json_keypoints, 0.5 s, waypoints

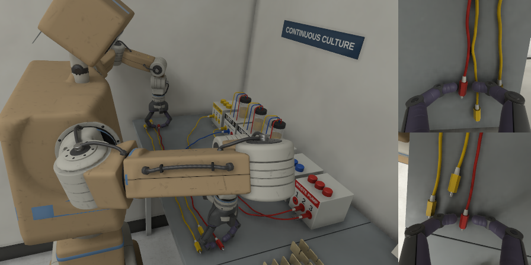R 337 -219 1, 0 0 -100, 97 24 0, 25, tips 0 -21 130, 0 20 130. L 338 521 0, 0 0 -100, -100 3 0, 25, tips 0 21 129, 0 -20 130. Base. Camera 48 -714 635, 34 82 -46, 94 -35 7
{"right": {"points": [337.2, -218.9, 120.6, 315.2, -224.5, 0.7, 358.5, -213.9, 0.6], "thumb": [0.0, -21.1, 130.3], "index": [0.0, 20.1, 130.2]}, "left": {"points": [338.0, 520.8, 120.3, 315.7, 521.7, 0.3, 360.3, 520.4, 0.3], "thumb": [0.0, 20.7, 129.1], "index": [0.0, -20.5, 130.3]}, "base": [0.0, 0.0, 0.000]}

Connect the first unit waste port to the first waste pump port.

{"right": {"points": [337.2, -219.0, 116.6, 319.2, -223.6, -3.4, 355.0, -214.8, -3.4], "thumb": [0.0, -16.8, 130.6], "index": [0.0, 16.0, 130.9]}, "left": {"points": [337.9, 521.0, 116.6, 317.5, 521.7, -3.5, 359.1, 520.5, -3.3], "thumb": [0.0, 21.6, 130.1], "index": [0.0, -15.5, 130.3]}, "base": [-0.2, -0.1, 0.000]}
